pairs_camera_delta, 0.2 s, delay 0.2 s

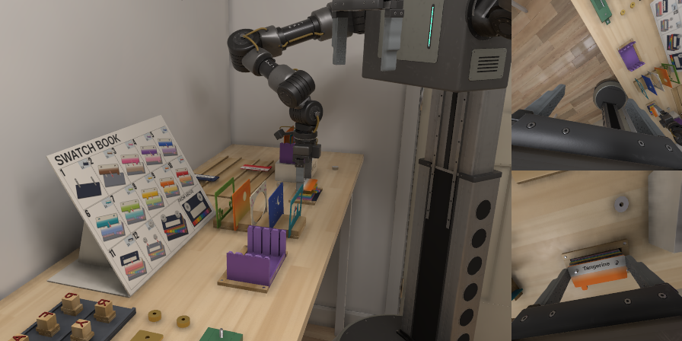R 143 31 1388, 0 95 31, 31 -29 91, 100. L 166 -172 728, 0 95 30, -44 -27 86, 110. Base. Camera 494, 0 -95 -30

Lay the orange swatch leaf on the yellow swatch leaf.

R: position x=+0 y=+9 z=+3 rotation rx=+0.0 ry=+0.0 rz=+0.0 grip=+10 | L: position x=+0 y=+0 z=+0 | base forward=+0 left=+0 turn_left=+0.0
